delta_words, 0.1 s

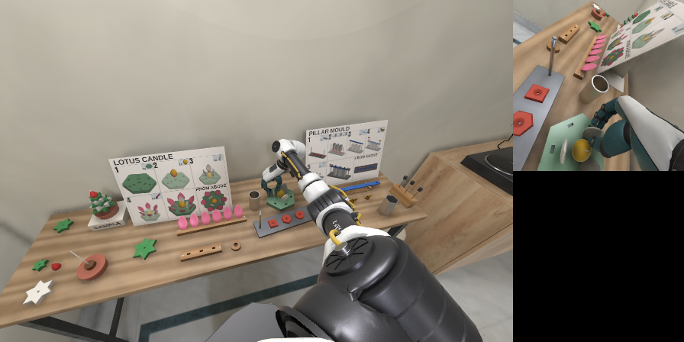R 75 661 594, 15 99 -1, -99 15 -3, 17, tips 16 30 125, 25 62 125, 8 62 125, -10 42 57, -22 41 52. Base. Head -42 42. Camera 728, 0 68 74, 100 0 0

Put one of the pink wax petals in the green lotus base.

R right 0 tipaway 0 open 2t499500499i499500500m499502500r500499505l501499503 B500500500 E501500
